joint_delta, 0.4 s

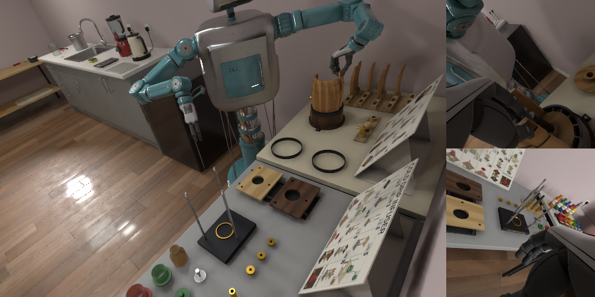R joints 32 65 -34 139 39 -83 57, 412 -271 962, 0 0 -100, 100 0 0, 59, tips 15 10 124, 24 84 125, 6 84 125. L joints 121 82 -118 103 125 -106 -117, 305 414 1030, -2 0 -100, 77 64 -1, 2, tips 16 -38 124, 24 -56 125, 6 -55 125. Torso joints 324. Base. Camera 1385 -138 1575, -80 -3 -60, 11 97 -21

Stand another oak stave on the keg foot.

R500500500500500500500501t500500500i500501500m500500500 L490498498509486517499498t506451465i493528484m498526482 B500500500
